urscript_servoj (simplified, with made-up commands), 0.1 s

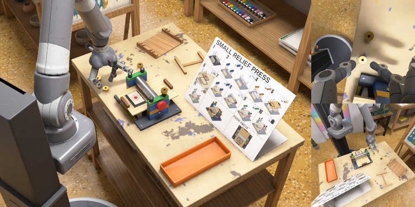R joints -21 26 0 125 -9 34 23, 465 150 56, 0 0 -100, 98 -21 0, 37, tips 0 -31 176, 30 124 158, 0 29 178, -30 119 162. Torso joints 779. Base. Camera -530 -834 1305, 57 41 -71, 58 -81 0
servoj([-0.3604, 0.4498, -0.0062, 2.1777, -0.1486, 0.5933, 0.4094])
rq_move(193)
set_thumb([0.000, -0.031, 0.176])
set_index([0.030, 0.124, 0.158])
set_middle([0.000, 0.029, 0.178])
set_ring([-0.030, 0.119, 0.162])
set_torso([0.779])
set_base([0.000, 0.000, 0.0000])

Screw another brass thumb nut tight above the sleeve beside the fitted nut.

servoj([-0.3414, 0.4856, 0.0145, 2.1786, -0.1580, 0.5509, 0.3525])
set_thumb([0.000, -0.032, 0.176])
set_index([0.030, 0.125, 0.156])
set_ring([-0.030, 0.124, 0.157])
